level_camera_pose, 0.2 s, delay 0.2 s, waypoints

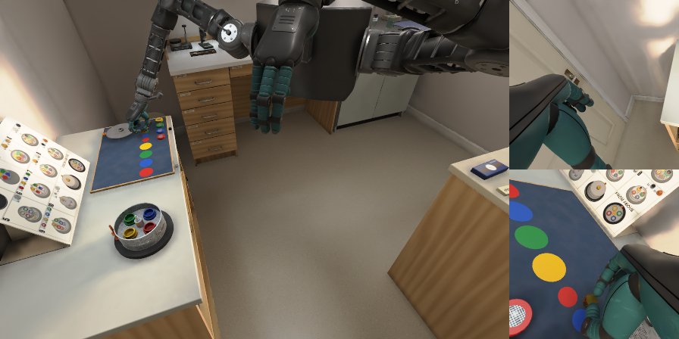R -550 637 1001, -2 100 -1, -66 -2 -75, 4, tips 18 32 106, 19 59 108, 6 43 69, -10 41 62. L 23 199 379, 0 100 0, 42 0 91, 96, tips 15 12 123, 21 -106 124, 4 -106 125, -13 -107 122. Base. Camera 1537, -3 67 75, 100 4 0
R363659500498600499434498425004t500500500i500500500m500500500r500500500 L506550345500600500542500591096t500500500i500500500m500500500r500500500 B500500500

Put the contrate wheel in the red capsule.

R370654478498600499433498425002t500501499i500497499m500501499r500501499
